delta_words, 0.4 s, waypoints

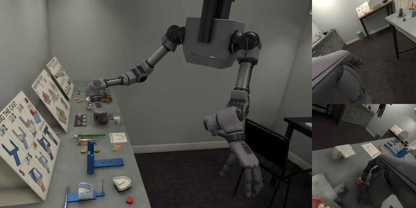R -275 594 1252, 3 100 -2, 58 -3 -81, 5, tips 15 32 109, 22 60 110, 5 43 74, -11 40 66, -27 38 59. L 318 475 629, -11 99 -12, -53 4 85, 96, tips 15 12 123, 26 -105 124, 5 -106 125, -16 -106 122, -40 -102 103. Base. Camera 596, 3 33 94, 100 -9 0

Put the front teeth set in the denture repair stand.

R up 2 close 5t501506497i499492496m500500497r500500497l500500497 L right 0 B500500500
